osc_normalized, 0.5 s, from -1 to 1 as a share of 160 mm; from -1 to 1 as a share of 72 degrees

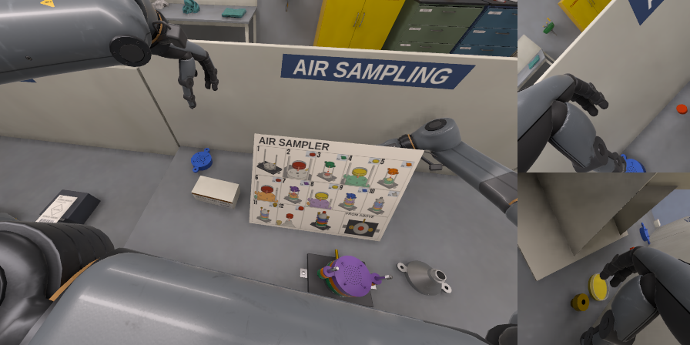R 597 -295 70, 33 14 -93, -40 92 0, 77, tips 16 0 123, 28 93 125, 6 93 125, -13 41 67. L 501 238 355, 1 0 -100, -98 17 -1, 70, tips 16 -3 124, 27 -90 125, 6 -90 125, -13 -40 67. Base. Camera 122 15 591, 57 12 -81, 20 -98 0

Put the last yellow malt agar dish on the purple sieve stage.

[0.022, 0.426, -0.081, -0.002, 0.002, 0.001, -0.61, 0.000, 0.000, 0.000, 0.000, 0.000, 0.000, 0.000, 0.000, 0.000, 0.000, 0.000, 0.000, 0.000, 0.000, 0.000, 0.000, 0.000, 0.000, -0.46, 0.000, 0.000, 0.000, 0.000, 0.000, 0.000, 0.000, 0.000, 0.000, 0.000, 0.000, 0.000, 0.000, 0.000, 0.000]
